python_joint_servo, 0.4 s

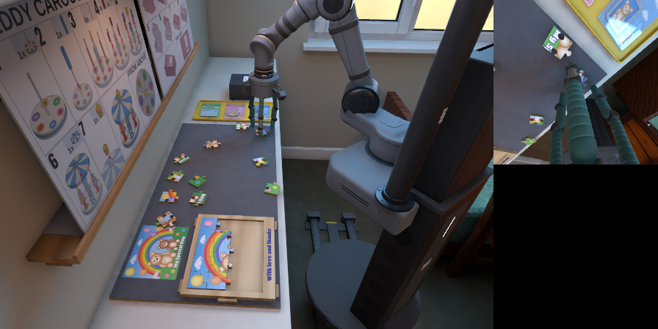R joints 6 -40 18 116 -14 54 -26, 472 163 37, -1 0 -100, 72 -69 -1, 69. Torso joints 581. Base. Camera -301 779 633, 64 -46 -61, -58 -82 1
arm.servo_j([0.100, -0.703, 0.318, 2.027, -0.240, 0.938, -0.457])
arm.gripper.move(0.069)
torso.move(0.581)
base.move(0.000, 0.000, 0.000)

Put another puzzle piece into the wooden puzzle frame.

arm.servo_j([0.102, -0.710, 0.318, 2.048, -0.234, 0.901, -0.437])
